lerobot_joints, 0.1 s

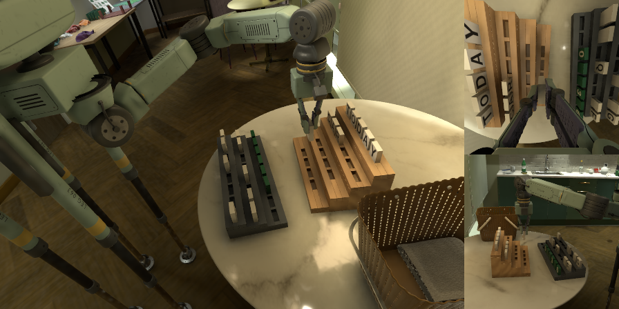R joints -44 105 83 92 74 97 42, 753 -37 936, -1 0 -100, -100 4 1, 11. Torso joints 618. Base. Camera 596 -577 1346, -9 75 -65, 98 -6 -19
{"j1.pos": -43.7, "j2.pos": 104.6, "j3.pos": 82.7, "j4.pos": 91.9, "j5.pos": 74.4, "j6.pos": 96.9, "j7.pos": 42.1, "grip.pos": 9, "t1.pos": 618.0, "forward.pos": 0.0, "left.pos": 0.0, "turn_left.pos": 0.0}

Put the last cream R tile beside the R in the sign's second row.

{"j1.pos": -35.7, "j2.pos": 105.0, "j3.pos": 84.5, "j4.pos": 79.3, "j5.pos": 75.9, "j6.pos": 98.1, "j7.pos": 47.8, "grip.pos": 0, "t1.pos": 618.0, "forward.pos": -0.1, "left.pos": 0.1, "turn_left.pos": 0.0}
